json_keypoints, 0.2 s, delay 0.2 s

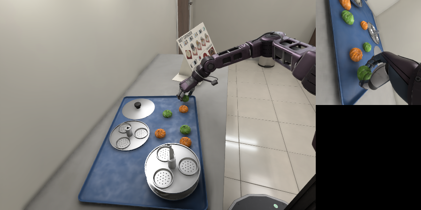R 434 -461 44, 20 -25 -95, 84 54 3, 37, tips 13 14 104, 20 63 105, 6 63 105, -8 33 51, -18 33 46. Base. Camera 486 258 555, 10 -79 -61, -99 -6 -9
{"arm": {"points": [409.5, -430.5, 158.1, 409.6, -475.9, 43.5, 457.4, -445.3, 45.5], "thumb": [12.7, 13.6, 104.5], "index": [19.7, 63.4, 105.3], "middle": [5.6, 62.7, 105.3], "ring": [-8.2, 33.5, 51.2], "little": [-17.6, 32.9, 46.1]}, "base": [0.0, 0.0, 0.000]}

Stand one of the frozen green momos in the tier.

{"arm": {"points": [406.4, -355.6, 204.2, 417.6, -395.8, 89.9, 449.5, -370.3, 91.3], "thumb": [13.3, 22.2, 103.5], "index": [19.0, 59.3, 105.1], "middle": [5.4, 58.5, 104.3], "ring": [-8.2, 33.5, 49.2], "little": [-17.6, 33.9, 44.1]}, "base": [0.0, -0.2, 0.000]}
